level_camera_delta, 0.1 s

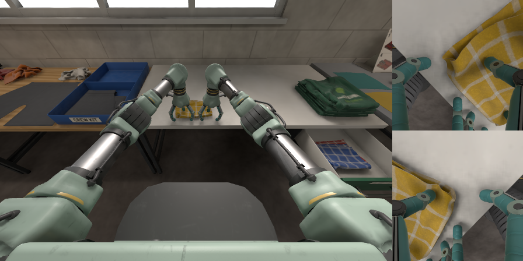R 74 501 546, -3 100 0, 1 0 -100, 78, tips 0 -47 147, 41 23 147, -41 24 147. L -74 501 548, 2 100 0, 0 0 100, 92, tips 0 55 147, 47 -27 146, -47 -27 146. Base. Head 0 49. Camera 1341, 0 75 66, 100 0 0

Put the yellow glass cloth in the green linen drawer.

R500504500500500500501t500500500i500500500m500500500 L500505500500500500501t500500500i500500500m500500500
